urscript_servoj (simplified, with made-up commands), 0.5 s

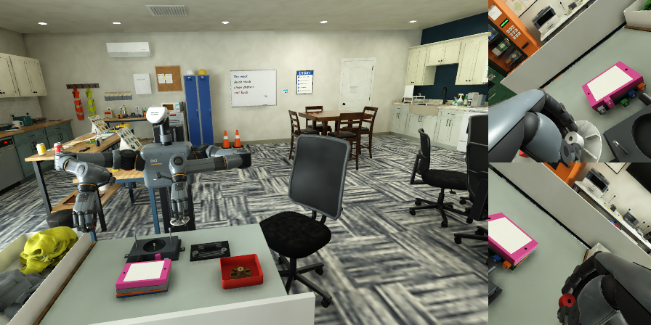R joints 74 84 -67 120 67 -65 60, 605 -236 986, 0 0 -100, 100 -1 0, 16, tips 17 31 123, 25 62 124, 6 64 124, -14 59 121. L joints 75 63 -64 124 56 -86 82, 571 94 982, 1 1 -100, -100 -8 -1, 15, tips 17 -31 123, 25 -62 125, 6 -64 124, -14 -58 121. Torso joints 561. Base. Camera 1587 236 1491, -95 14 -28, 15 99 -4
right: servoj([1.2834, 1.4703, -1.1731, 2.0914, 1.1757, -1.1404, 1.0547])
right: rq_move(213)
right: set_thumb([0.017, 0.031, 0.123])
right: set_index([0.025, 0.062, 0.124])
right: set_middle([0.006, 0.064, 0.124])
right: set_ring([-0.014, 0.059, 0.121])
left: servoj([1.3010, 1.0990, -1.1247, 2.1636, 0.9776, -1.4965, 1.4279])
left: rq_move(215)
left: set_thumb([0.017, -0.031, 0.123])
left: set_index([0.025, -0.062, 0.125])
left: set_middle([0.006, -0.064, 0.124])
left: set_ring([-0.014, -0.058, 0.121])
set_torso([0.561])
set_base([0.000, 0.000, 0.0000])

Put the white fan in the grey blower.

right: servoj([1.2699, 1.4662, -1.1578, 2.0924, 1.1716, -1.1465, 1.0548])
right: rq_move(252)
right: set_thumb([0.019, 0.044, 0.119])
right: set_index([0.024, 0.054, 0.121])
right: set_middle([0.006, 0.060, 0.123])
left: servoj([1.4029, 0.7945, -1.2179, 2.0423, 0.9204, -1.5465, 1.5201])
left: rq_move(253)
left: set_thumb([0.019, -0.041, 0.120])
left: set_index([0.024, -0.055, 0.123])
left: set_middle([0.006, -0.060, 0.123])
left: set_ring([-0.014, -0.057, 0.121])
set_base([0.000, 0.000, 0.0005])
